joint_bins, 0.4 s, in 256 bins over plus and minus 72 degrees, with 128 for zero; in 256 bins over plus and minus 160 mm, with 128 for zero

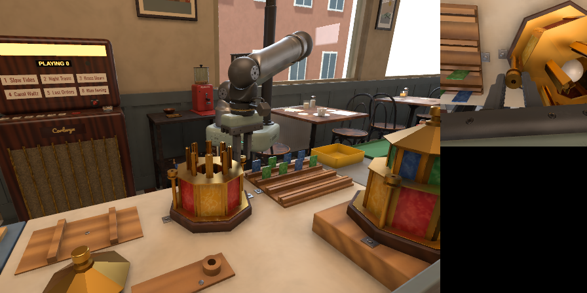R joints -78 61 -78 101 62 74 102, 495 254 131, 0 0 -100, 88 -48 0, 23. Torso joints 535. Base. Camera 1059 485 362, -84 -45 -32, -46 89 -2

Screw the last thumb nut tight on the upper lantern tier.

128 128 128 128 128 128 128 87 128 128 128 128
